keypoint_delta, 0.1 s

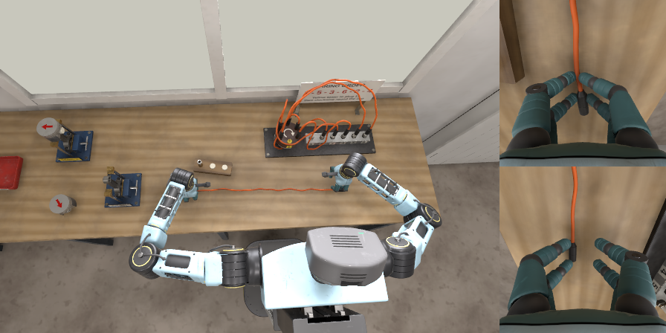R 395 1231 341, 0 100 0, -7 0 100, 32, tips 18 -24 131, 19 24 131, -19 24 131, -19 -24 131. L -226 1270 298, 0 100 0, 6 0 -100, 2, tips 18 2 129, 19 -17 132, -19 -14 131, -19 12 130. Base. Camera 1306, 2 95 31, 100 -2 0

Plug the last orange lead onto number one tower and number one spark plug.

R500507493499501504503501496t500501500i500499500m500499500r500501500 L500500500500500504500500495t501468474i500551454m500548457r500454457 B500500500
